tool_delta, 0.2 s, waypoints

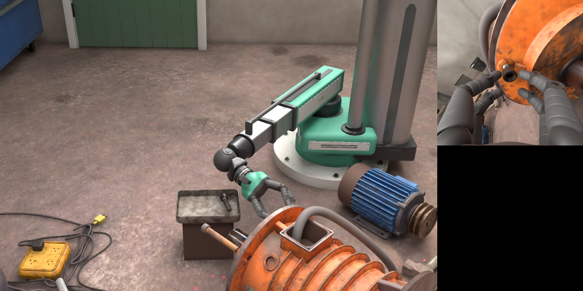R 176 904 1154, 66 25 -70, -64 68 -36, 28, tips 19 -22 146, 18 22 146, -18 22 147, -18 -22 146. Camera 1184, 0 51 86, 100 1 0

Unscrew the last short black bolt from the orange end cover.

R502492501502501553501t500500500i500500500m500500500r500500500
